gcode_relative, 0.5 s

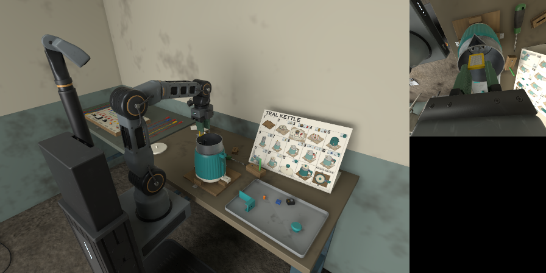R 390 -26 272, 0 0 -100, 100 -7 0, 29. Base. Camera -334 -654 736, 67 57 -47, 63 -78 -6

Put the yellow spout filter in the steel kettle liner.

G91 G1 X2.7 Y-1.3 Z-16.5 A0.0 B-0.2 C-0.4 S24.1
